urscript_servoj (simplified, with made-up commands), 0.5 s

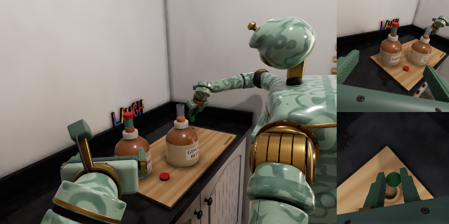R joints 102 64 -101 103 -150 88 53, 570 -420 1013, 49 -31 -82, -55 -83 -1, 25. L joints 1 53 56 118 -87 98 -64, 365 390 1224, 60 -77 -19, -79 -60 -6, 110. Torso joints 329. Base. Camera 49 667 1450, 50 -80 -33, -86 -51 -6
right: servoj([1.7816, 1.1227, -1.7560, 1.7992, -2.6180, 1.5352, 0.9316])
right: rq_move(197)
left: servoj([0.0195, 0.9240, 0.9770, 2.0615, -1.5187, 1.7087, -1.1106])
left: rq_move(0)
set_torso([0.329])
set_base([0.000, 0.000, 0.0000])

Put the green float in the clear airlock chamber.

right: servoj([1.9513, 1.1578, -1.6740, 2.0702, -2.4987, 1.6774, 0.7017])
right: rq_move(202)
set_base([0.000, 0.000, -0.0001])
